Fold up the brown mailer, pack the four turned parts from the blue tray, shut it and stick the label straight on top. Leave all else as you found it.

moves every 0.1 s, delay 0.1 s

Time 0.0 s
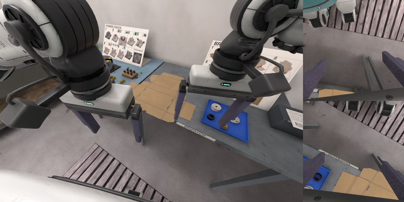C546 R540572295500600500402500520128e609516268 L476574284500600500402500520128e406526303 E512546

hold
B500500503
B500500512
B500500523
L499500500 B500500534
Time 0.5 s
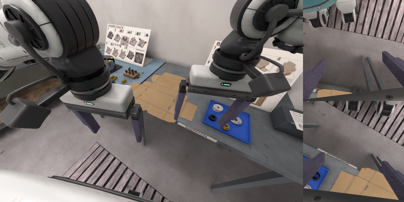C546 R540572295500600500402500520128e609516268 L476574284500600500402500520128e406526303 E512546

R499500500 B500500544
B500500553
B500500561
B500500567
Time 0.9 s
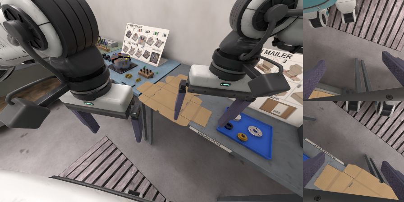C546 R539572295500600500402500520128e610516265 L476574284500600500402500520128e408526305 E512546

B500500571
B500500574
R499500501 B500500576
L499500500 B500500575
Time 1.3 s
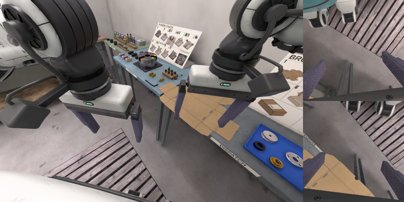C546 R539572295500600500402500520128e609516268 L476574284500600500402500520128e406526303 E512546

R500500500 B500500572
B500500568
B500500563
B500500556
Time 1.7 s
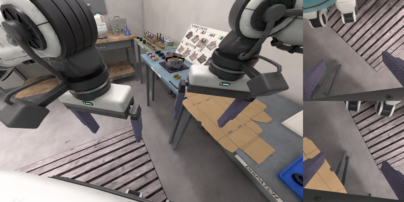C546 R539572295500600500402500520128e610516265 L476574284500600500402500520128e408526305 E512546

B500500547
L501500500 B500500537
R501500499 B500500526
B500500515
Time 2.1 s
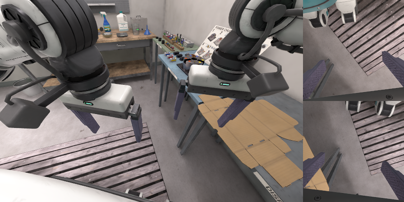C546 R540572295500600500402500520128e609516268 L476574284500600500402500520128e406526303 E512546

R501500500 L501500500 B502500506
B510500501
B523500499
B537500499
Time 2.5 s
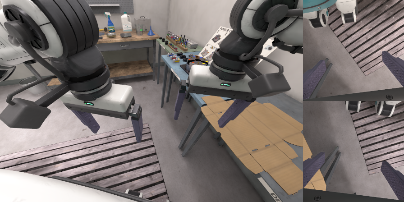C546 R540572295500600501402500520128e609516267 L476574284500600500402500520128e406526302 E512546

B548500500
B555500501
B558500501
B558500500
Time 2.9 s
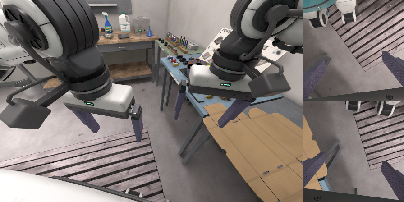C546 R540572295500600500402500520128e609516268 L476574284500600500402500520128e406526303 E512546

B553500500
B545500500
B534500500
B521500500
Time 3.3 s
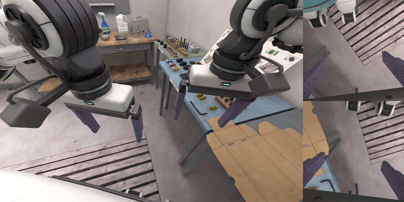C547 R540572295500600500402500520128e609516267 L476574284500600500402500520128e406526302 E512546

hold
B499500495
B498500486
B500500476
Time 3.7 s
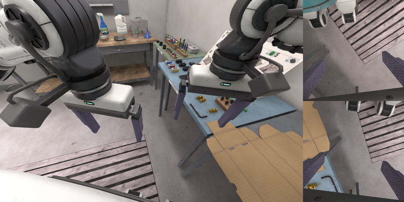C546 R540572295500600500402500520128e609516268 L476574284500600500402500520128e406526303 E512546

B501500466
R501500500 L501500500 B501500458
B500500450
R501500499 B500500443
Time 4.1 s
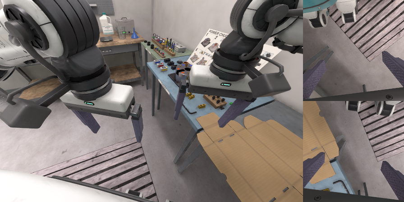C546 R540572295500600500402500520128e609516267 L477574284500600500402500520128e406526303 E512546

B500500437
B500500432
B500500428
B500500425
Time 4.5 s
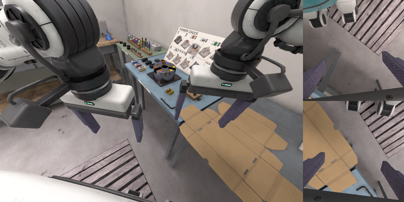C546 R540572294500600500402500520128e609516267 L476574284500600500402500520128e406526303 E512546

B500500422
B500500422
B500500423
L500500500 B500500424
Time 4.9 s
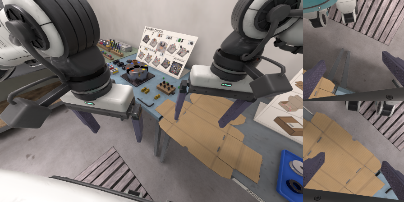C546 R540572294500600500402500520128e609516267 L476574284500600500402500520128e406526303 E512546

B500500426
B500500431
B500500436
B500500442
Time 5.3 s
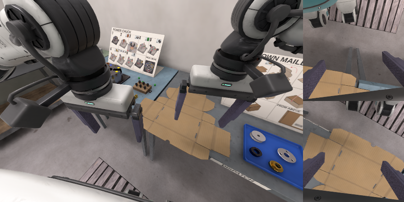C546 R540572294500600500402500520128e609516267 L477574284500600500402500520128e406526303 E512546

B500500449
B500500457
B500500465
B500500474
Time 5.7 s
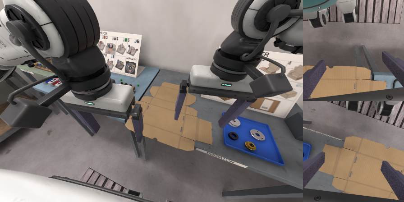C546 R540572294500600500402500520128e609516267 L476574284500600500402500520128e406526303 E512546

B500500483
R499500501 L499500500 B500500492
hold
hold
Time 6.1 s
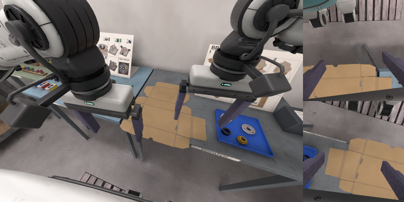C546 R540572295500600500402500520128e609516268 L476574284500600500402500520128e406526303 E512546

hold
hold
E495499
E476496
E451492
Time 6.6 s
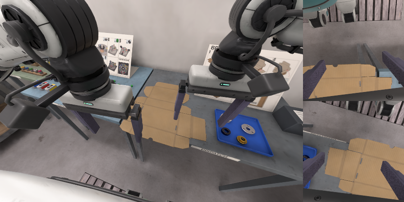C546 R538572296500600500401500517128e608516271 L475574283500600500401500517128e404526300 E510545

E435490
E441491
hold
hold
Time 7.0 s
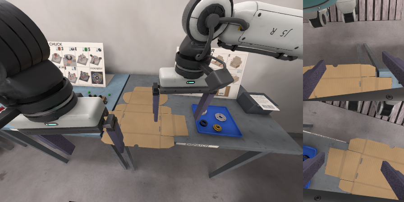C544 R521573302500600500400500494128e595517293 L463575275500600500400500494128e390527275 E497543

hold
hold
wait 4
R500500500500501500500
R500500499500502500500
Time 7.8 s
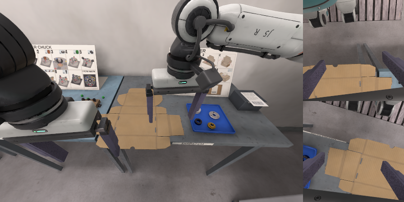C544 R519573302500600500400500491128e593517296 L461575273500600500400500490128e389527271 E495543

R500500499499504501500
R499499499499506501500
R499499498499508501500
R499499497499509502500
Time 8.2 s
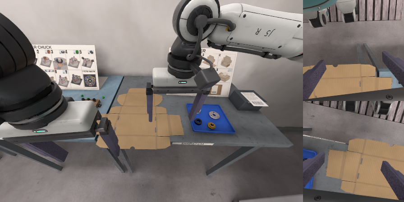C544 R519573302499600499400499498128e593517296 L461575273500600500400500490128e389527271 E495543

R499499497498511502500
R499499497498513503500
R498499497497515503500
R499498496497517503500e505497496
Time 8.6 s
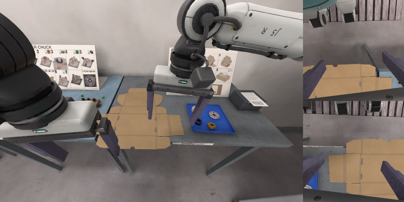C544 R518572300494600496402495520128e596517295 L461575273500600500400500490128e389527271 E495543

R498498496496519503500e506495495
R498497496496520503500
R497497496495521503500
R497496495494523503500
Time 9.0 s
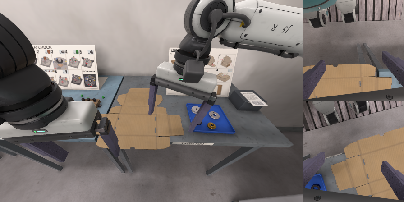C544 R517571298488599493414493550128e599516293 L461575273500600500400500490128e389527271 E495543

R497496495494525503500
R497495494493526503500
R496495494492527503500e509497493
R496494494491528503500e510496492
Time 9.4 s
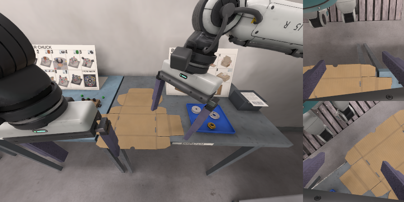C544 R515569296479597489441497581128e602515291 L461575273500600500400500490128e389527271 E495543

R496493494489530503500
R495493494488531503500
R495493495488531503500
R495491495487532503500
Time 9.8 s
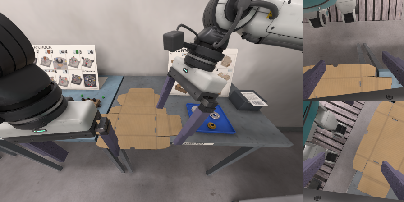C544 R513566293469594484484511598128e607515287 L461575273500600500400500490128e389527271 E495543

R494490495485533503500
R494489495483534502500
R494488495482534502500
R494487495481534502500
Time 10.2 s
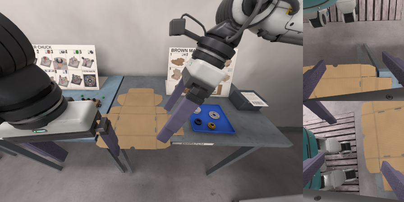C544 R511561291456588481533536587128e612515283 L461575273500600500400500490128e389527271 E495543

R493487496479534502500
R492487496477534503500
R487487494473534504500
R472492489466531507500e502504500
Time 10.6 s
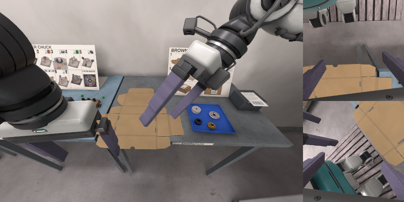C544 R508556289443580479564559549128e615515280 L461575273500600500400500490128e389527271 E495543

R453504485464520512500e491508513
R444518486470509516500e481513523
R444527492479506517500e476515526
R449529498484510514500e474517525
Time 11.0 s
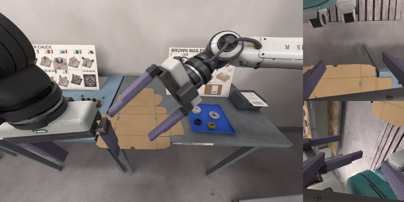C544 R484561283422549462555583493128e609520288 L461575273500600500400500490128e389527271 E495543

R455526506484517510500e477514520
R462518518482524505500e481509514
R469507533478530501500e486503509
R478498546475534500500e491499505
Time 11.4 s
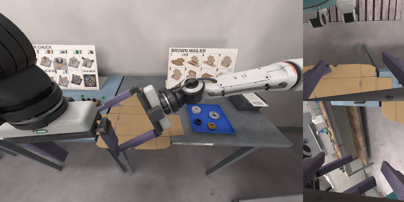C544 R467569291407532480538579451128e600524295 L461575273500600500400500490128e389527271 E495543

R487493555473536499500
R497492558471537499500
R505494556470537500500e497497500
R512500551470535499500e498498500
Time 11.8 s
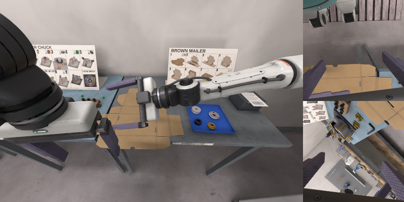C544 R464566316408533519498546411128e598522295 L461575273500600500400500490128e389527271 E495543

R519507543471533498500
R524512534472532498500
R527517524472531497500e499496500
R530520515473528496500e498495499
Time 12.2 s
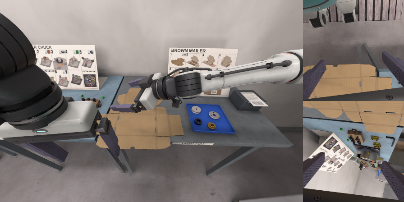C544 R473570331422548541458510410128e598521295 L461575273500600500400500490128e389527271 E495543

R531521506474526495500e498495499
R532521498475525494500e497497500
R531520491476523493500e498496500
R530519485478521492500e498495500
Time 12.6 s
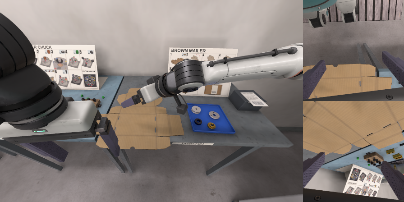C544 R487579332445571544426482435128e598519295 L461575273500600500400500490128e389527271 E495543

R530516481479519492500e498494499
R528513478480517492500e500495499
R527511476482515492500e498498500
R524508474484514491500e497498501
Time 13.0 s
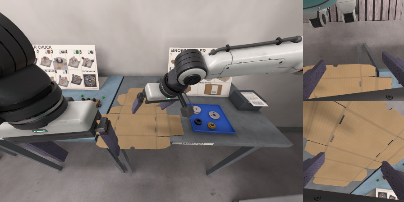C544 R500586323466589531409476466128e597517294 L461575273500600500400500490128e389527271 E495543

R522505474485512491500
R521503475487510492500
R519501477488509493500
R516500479489507493500
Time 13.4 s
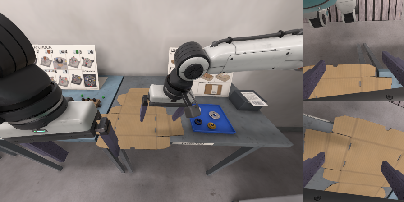C544 R511588310483598514402484490128e597516294 L461575273500600500400500490128e389527271 E495543

R514499482491506494500
R512499484493505495500
R510498486494504496500e500503501
R507498489495503496500e499503502
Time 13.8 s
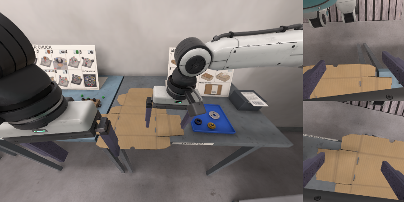C544 R516588304491599504400491499128e597515294 L461575273500600500400500490128e389527271 E495543

R505499493497502497500e499500501
R503500496498501499500e499500500
R501500499
hold
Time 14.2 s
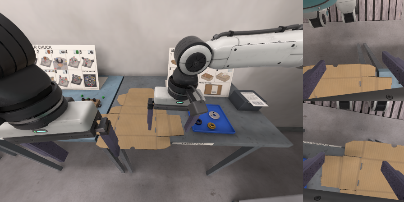C544 R518587301494600500400494502128e597515294 L461575273500600500400500490128e389527271 E495543

hold
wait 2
L501500499499498499500
L502499498498496499500
L502498497496493498500
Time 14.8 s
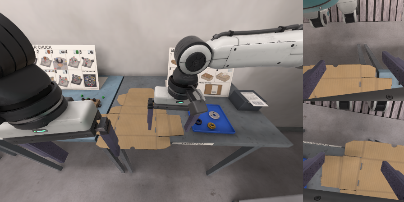C544 R518587301494600500400494502128e597515294 L462575273501600499401501488128e388527271 E495543

L504496495495490496500e495497494
L506495494493486495500e493496492
L508493493491483494500e493495491
L510491493490481493500e492496490
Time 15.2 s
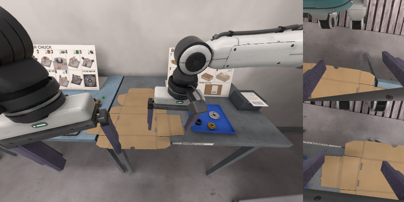C544 R518587301494600500400494502128e597516294 L464573270510599489406505467128e386526268 E495543

L512488494488478493500e492496490
L514485494486474492500e491497488
L516481496484472490500e490498486
L518476498481470490500e489499486
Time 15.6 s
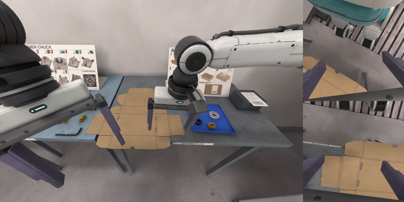C544 R518587301494600500400494502128e597515294 L470566268529593476427505432128e382524263 E495543

L520473499478469489500e490501486
L522470501475468489500e491502487
L521468503472469490500
L521469503468470491500
